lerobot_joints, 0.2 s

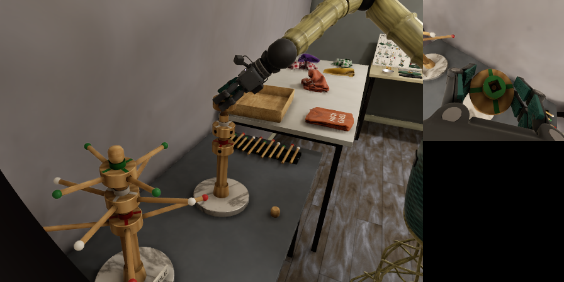R joints 127 25 62 115 -115 -52 84, 771 74 413, 70 24 -67, 33 -94 0, 77. Torso joints 619. Camera 330 903 756, 44 -76 -47, -86 -51 2
{"j1.pos": 127.1, "j2.pos": 25.3, "j3.pos": 62.2, "j4.pos": 114.7, "j5.pos": -114.7, "j6.pos": -51.7, "j7.pos": 84.3, "grip.pos": 69, "t1.pos": 619.2}

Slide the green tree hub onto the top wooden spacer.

{"j1.pos": 126.0, "j2.pos": 25.1, "j3.pos": 61.4, "j4.pos": 115.2, "j5.pos": -117.0, "j6.pos": -51.4, "j7.pos": 86.0, "grip.pos": 61, "t1.pos": 619.3}
